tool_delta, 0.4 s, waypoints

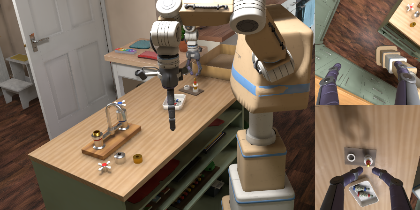R 127 890 2121, 0 100 0, 75 0 -66, 20, tips 0 -19 146, 0 18 147. L -12 531 989, -2 100 0, 1 0 100, 126, tips 0 75 146, 0 -74 147. Base. Camera 1015, -5 45 89, 99 10 0

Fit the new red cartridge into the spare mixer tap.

R500503525500500500512t500494500i500506500 L500500500500500500500 B500500500
